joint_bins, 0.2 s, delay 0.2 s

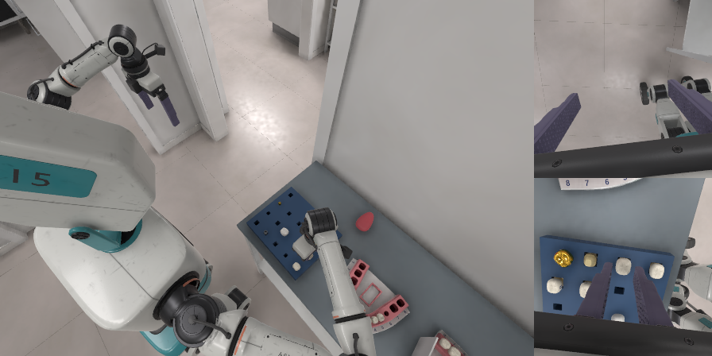R joints 94 74 -93 123 -88 90 150, 367 -319 938, 0 0 -100, -98 20 0, 32. L joints 124 61 -94 101 112 -113 43, 400 330 1145, 0 0 -100, 0 -100 0, 128. Torso joints 364. Base. Camera 131 -388 1786, 37 35 -86, 62 -78 -5

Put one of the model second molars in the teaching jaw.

126 129 127 128 127 125 126 63 128 128 128 128 128 128 128 255 128 128 128 128
